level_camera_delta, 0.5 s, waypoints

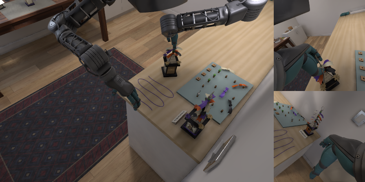R -42 596 428, 0 100 -1, 90 0 -43, 96, tips 15 -12 123, 21 106 124, 4 106 125, -13 107 122. L 217 597 801, 27 96 0, -6 2 -100, 27, tips 15 -25 124, 24 -68 126, 7 -68 125, -10 -40 66. Base. Camera 1612, 1 79 62, 100 -1 0

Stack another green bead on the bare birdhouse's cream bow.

R500500500t500500500r500500500 L513427499501499502499t500500500i500500500m500499500r500500499 B500500500
